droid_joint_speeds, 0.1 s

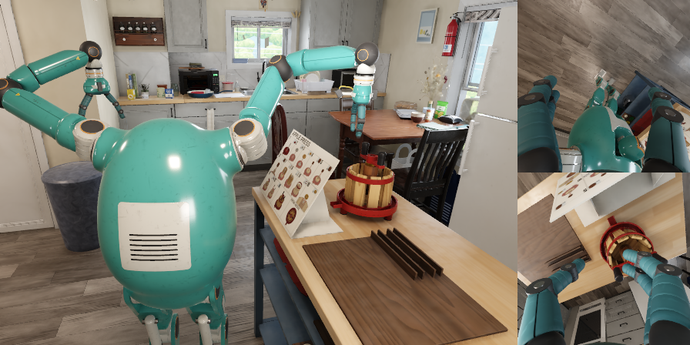R joints 134 45 75 101 54 98 63, 127 -591 342, 3 0 -100, 98 -18 3, 54, tips 0 -36 145, 12 35 147, -12 35 146. L joints 124 99 -73 115 -55 110 0, 323 324 339, 0 0 -100, 64 -77 1, 126, tips 0 75 145, 12 -74 147, -12 -74 147. Torso joints 467. Base. Camera -942 -246 605, 93 -2 -36, -2 -100 1

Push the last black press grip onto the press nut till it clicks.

[0.00, -0.03, -0.03, 0.05, -0.02, 0.01, -0.03, 0.57, 0.000, 0.000, 0.000, 0.000, 0.000, 0.000, 0.000, 0.000, 0.000, 0.00, 0.02, 0.00, 0.01, 0.00, 0.00, -0.01, 0.00, 0.000, 0.000, 0.000, 0.000, 0.000, 0.000, 0.000, 0.000, 0.000, 0.000, 0.000, 0.000, 0.00]
